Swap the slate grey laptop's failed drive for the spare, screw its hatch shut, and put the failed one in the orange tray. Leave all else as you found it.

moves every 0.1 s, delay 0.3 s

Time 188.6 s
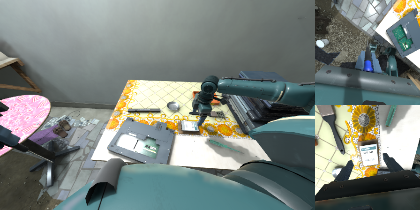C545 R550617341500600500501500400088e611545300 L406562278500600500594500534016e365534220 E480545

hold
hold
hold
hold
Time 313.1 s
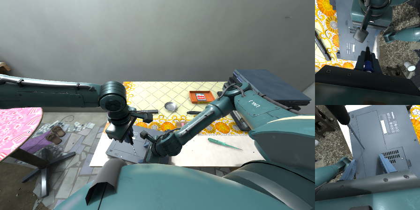C545 R478634297444582513524501597066e570562324 L468598301500600500457500410016e399524278 E480545

L500505500500522500500
L500505500500522500500
L500505500500525500500
L500505500499539501500e503501502
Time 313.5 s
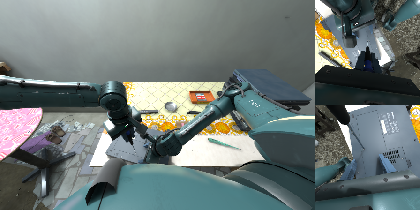C545 R478634297444582513524501597066e570562324 L469598301500600500420500440016e399525278 E480545

L501505500499553501500e502502502
L501505500499562500500e502505502
L501505500500561500500e500506501
L501505499500547500500e501504501
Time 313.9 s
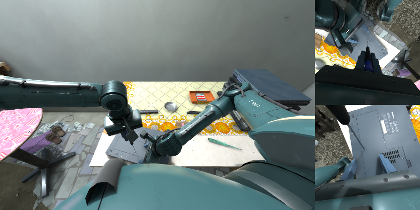C545 R478634297444582513524501597066e570562324 L469598301500600500402500478016e399525278 E480545

L500505499500532500500
L500505499499524500500
L500505500499522500500
L500505499499522500500
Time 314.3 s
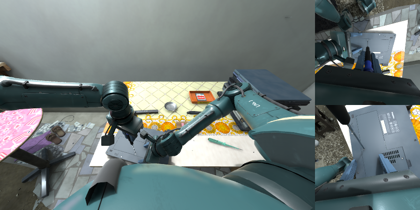C545 R478634297444582513524501597066e570562323 L470598301499600501413499549016e400526279 E480545

L500505499500520500500
L499505499500514500500
hold
hold
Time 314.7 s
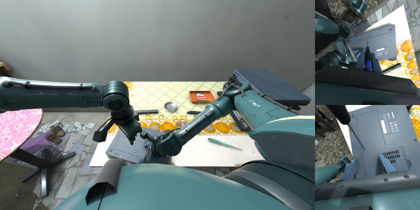C545 R478634297444582513524501597066e570562324 L470598301499600501434499575016e400527279 E480545

hold
L499502500499497500500
L499500500499490500500
L499499500500470500500e501497500
L498499501500451500500
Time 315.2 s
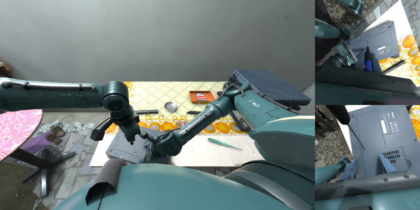C545 R478634297444582513524501597066e570562324 L470598301500600501437499578016e400527279 E480545

L498500501500441500500e500494499
L498501501500438500500
L498500500501438500500
L498500500501439500500e500495499
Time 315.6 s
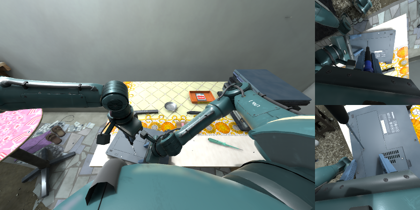C545 R478635297444582513524501597066e570562323 L469598301500600500408500538016e399526279 E480545

L498500499500438500500
L499500499500439500500
L499500499500438500500e500495499
L499500498500439500500
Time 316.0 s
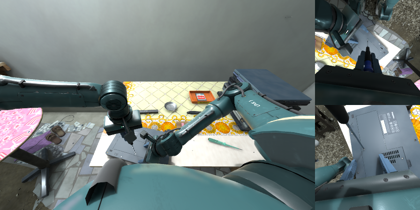C545 R478634297444582513524501597066e570562323 L469598301499600500412500452016e399524278 E480545

L500500498500439500500
L500500498501438500500e500493499
L500500499501438500500
L501500499500438500500
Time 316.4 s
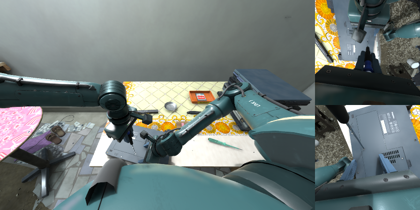C545 R478634297444582513524501597066e570562323 L468598300499600500481500402016e399522278 E480545

L501501499500438499500e502495500
L501500499500439500500
L501500499500438500500
L502500499500438500500e503494500
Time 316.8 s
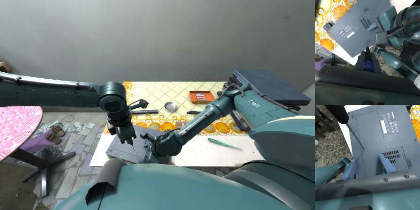C545 R478635297444582513524501597066e570562323 L468598299499600500556500417016e400521278 E480545

L502500500501439500500
L502500501501438500500
L502500501501438499500e504492500
L502500501500438499500
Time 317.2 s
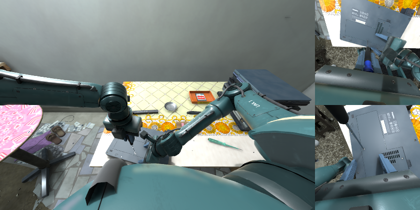C545 R478635297444582513524501597066e570562323 L469598299499600500599501490016e401519278 E480545

L501500501500438500500
L501501502500442500500e506492500
L500502502501463500500
L500503501
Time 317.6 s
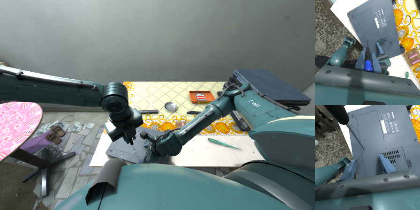C545 R478635297444582513524501597066e570562323 L470598299500600500563500578016e403515278 E480545

hold
L499503500500500500500
hold
hold
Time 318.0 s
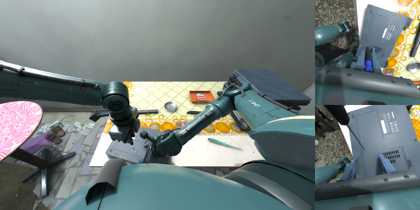C545 R478634297444582513524501597066e570562324 L470598300499600500523500597016e405513278 E480545

L499504500500525500500
L499505499500550500500
L498505498500562500500e496509501
L498505498499564500500e497508501
